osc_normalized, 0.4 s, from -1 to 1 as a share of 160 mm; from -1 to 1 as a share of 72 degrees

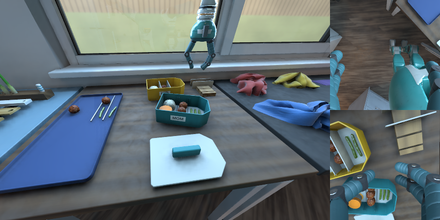R 412 -512 149, 0 0 -100, -77 -64 0, 31, tips 0 -25 146, 12 23 146, -12 24 147. L 298 239 424, 0 0 -100, 0 -100 0, 126, tips 0 75 145, 12 -74 147, -12 -74 147. Base. Head -46 36. Camera 169 -63 266, 57 -58 -58, -72 -70 0

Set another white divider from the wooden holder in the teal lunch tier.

[0.021, -0.074, -0.006, 0.000, 0.000, 0.125, 0.67, 0.000, 0.038, 0.000, 0.000, -0.028, 0.000, 0.000, -0.029, 0.000, 0.000, 0.000, 0.000, 0.000, 0.000, 0.000, -1.00, 0.000, 0.000, 0.000, 0.000, 0.000, 0.000, 0.000, 0.000, 0.000, 0.000, -0.002, 0.000, 0.000, 0.000]
